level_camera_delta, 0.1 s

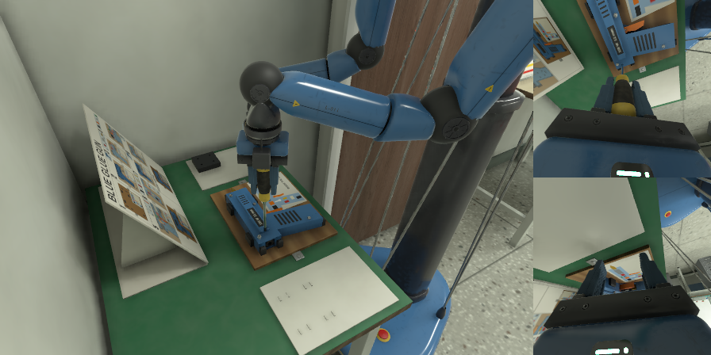R -17 605 842, 10 87 -49, 98 0 19, 60. L -10 455 544, 0 100 0, 100 0 -7, 30. Base. Camera 1432, -1 62 78, 100 1 0

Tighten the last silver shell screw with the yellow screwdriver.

R500500500 L491500495500447501470 B500500500
